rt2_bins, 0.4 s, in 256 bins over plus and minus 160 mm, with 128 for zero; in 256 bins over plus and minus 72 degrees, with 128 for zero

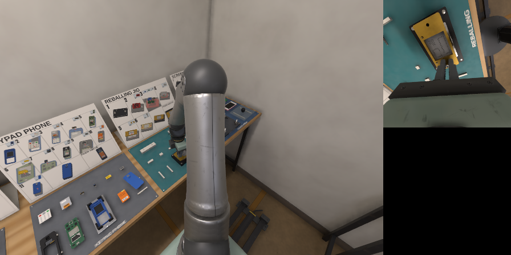R 419 -223 48, 0 0 -100, -95 31 0, 7. Base. Camera -7 93 706, 54 -51 -67, -69 -72 0

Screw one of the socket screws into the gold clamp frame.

0 125 132 128 128 128 38 255 128 128 128
